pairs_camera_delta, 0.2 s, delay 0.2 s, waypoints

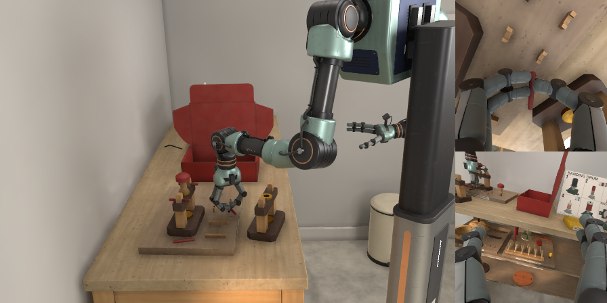R 514 -61 1789, -99 13 -3, -10 -55 83, 126, tips 0 -75 146, 12 74 147, -12 74 147. L 5 184 1446, 5 94 35, 91 -18 37, 2, tips 0 11 129, 12 -8 130, -12 -8 130. Base. Camera 727, -5 -94 -35

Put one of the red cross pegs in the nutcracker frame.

R: position x=+0 y=+0 z=+0 index index_x=+0 index_y=+0 index_z=+0 | L: position x=-2 y=-30 z=-33 rotation rx=-0.9 ry=-17.6 rz=-6.6 grip=-1 thumb thumb_x=+0 thumb_y=-3 thumb_z=-2 index index_x=+0 index_y=+3 index_z=-1 middle middle_x=+0 middle_y=+3 middle_z=-1 | base forward=+0 left=+0 turn_left=+0.0
